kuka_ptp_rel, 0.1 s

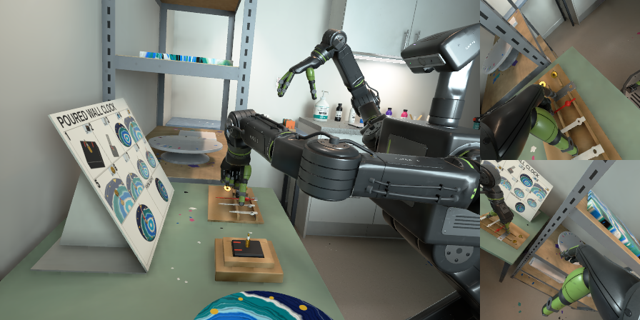R joints 40 109 14 109 114 -98 22, 278 -412 1150, 0 0 -100, 100 0 0, 96, tips 15 -12 123, 21 106 124, 4 106 125, -13 107 122, -28 104 102. L joints 91 5 -84 72 98 -72 -21, 473 -104 869, -1 19 -98, -3 98 20, 71, tips 15 12 123, 15 -105 124, 6 -43 74, -10 -40 66, -21 -39 60. Torso joints 287. Base. Camera 542 734 1181, -7 -97 -24, -99 5 9

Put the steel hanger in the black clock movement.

L: PTP_REL {A1 -0.01, A2 0.28, A3 -0.04, A4 0.84, A5 -0.16, A6 0.11, A7 0.58}
L: GRIP(71.0)
